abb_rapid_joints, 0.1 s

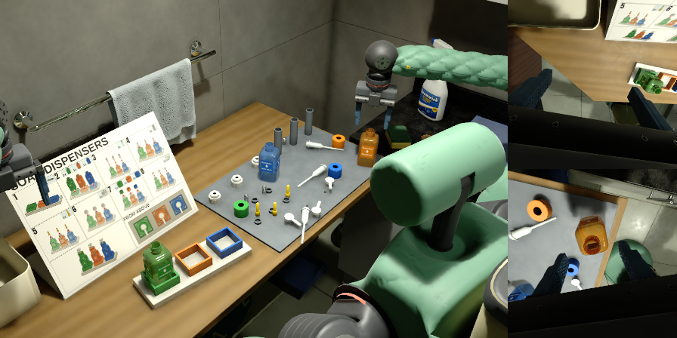R joints 140 75 -125 123 -73 95 -80, 578 -431 974, 0 0 -100, -82 -58 0, 72. L joints 137 76 -106 105 -71 115 -149, 598 557 1137, 0 0 -100, 0 -100 0, 110. Torso joints 462. Camera -268 643 1776, 64 -48 -59, -60 -80 -1
T_ROB_R: MoveAbsJ [140.0,74.9,-124.9,123.0,-72.9,95.2,-80.3], vmax, fine, tool0;
T_ROB_R: g_MoveTo 72.3;
T_ROB_L: MoveAbsJ [137.0,75.9,-106.4,104.7,-71.1,115.1,-148.6], vmax, fine, tool0;
T_ROB_L: g_MoveTo 110.0;
Set_torso [461.8];

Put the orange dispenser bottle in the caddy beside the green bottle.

T_ROB_R: MoveAbsJ [139.5,75.1,-125.0,123.2,-73.4,94.8,-80.3], vmax, fine, tool0;
